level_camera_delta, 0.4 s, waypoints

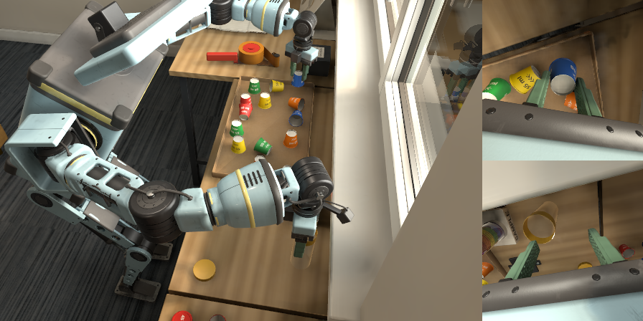R 138 828 528, 0 100 1, -17 1 -99, 78. L 217 914 1296, 0 100 0, 77 0 -64, 39. Base. Camera 1002, 0 73 68, 100 0 0

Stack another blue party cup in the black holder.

R500501500 L457470388500552501499 B500500500
